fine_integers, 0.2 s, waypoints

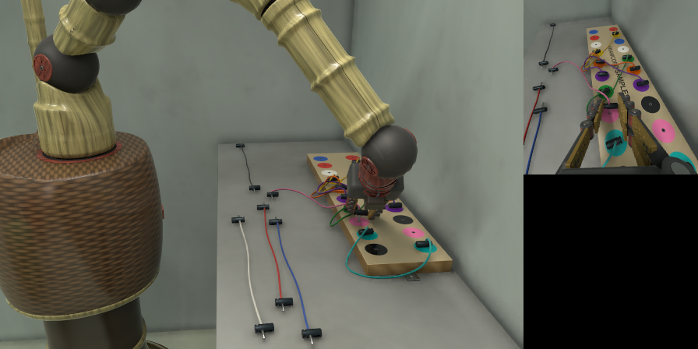R 566 -351 61, 33 65 -69, 89 -45 0, 29. Base. Camera 55 -1056 475, 35 86 -37, 93 -37 0
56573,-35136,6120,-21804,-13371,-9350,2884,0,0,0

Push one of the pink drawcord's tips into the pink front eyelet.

56364,-35417,5938,-22876,-13990,-7805,2638,3,-4,2
